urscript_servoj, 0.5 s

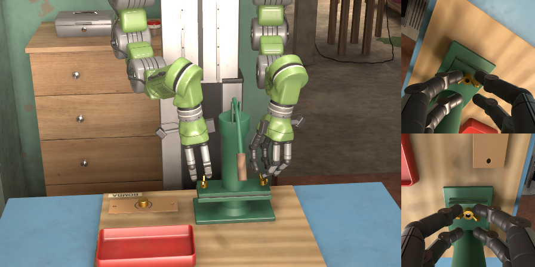R joints -18 -14 74 54 133 142 -36, 478 -30 130, 0 14 -99, -100 -3 0, 13, tips 19 -15 146, 18 15 146, -18 14 146, -18 -15 146. L joints -3 -21 75 59 72 -149 -82, 476 135 131, 0 -18 -98, 86 50 -9, 14, tips 19 16 147, 18 -15 146, -18 -15 147, -18 15 147. Torso joints 746. Base. Camera 1903 -97 864, -91 4 -40, 5 100 -1
servoj([-0.3190, -0.2494, 1.2834, 0.9372, 2.3181, 2.4817, -0.6312]) # right
rq_move(228) # right
set_thumb([0.019, -0.015, 0.146]) # right
set_index([0.018, 0.015, 0.146]) # right
set_middle([-0.018, 0.014, 0.146]) # right
set_ring([-0.018, -0.015, 0.146]) # right
servoj([-0.0462, -0.3593, 1.3154, 1.0369, 1.2521, -2.5927, -1.4252]) # left
rq_move(226) # left
set_thumb([0.019, 0.016, 0.147]) # left
set_index([0.018, -0.015, 0.146]) # left
set_middle([-0.018, -0.015, 0.147]) # left
set_ring([-0.018, 0.015, 0.147]) # left
set_torso([0.746])
set_base([0.000, 0.000, 0.0000])

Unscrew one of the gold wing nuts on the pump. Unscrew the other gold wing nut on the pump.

servoj([-0.2693, -0.2068, 1.1271, 1.1001, 2.3863, 2.5347, 0.5276]) # right
set_middle([-0.018, 0.015, 0.146]) # right
servoj([-0.0409, -0.3298, 1.2347, 1.1129, 1.3168, -2.6417, -2.5669]) # left
set_thumb([0.019, 0.015, 0.147]) # left
set_middle([-0.018, -0.016, 0.146]) # left
set_ring([-0.018, 0.014, 0.147]) # left
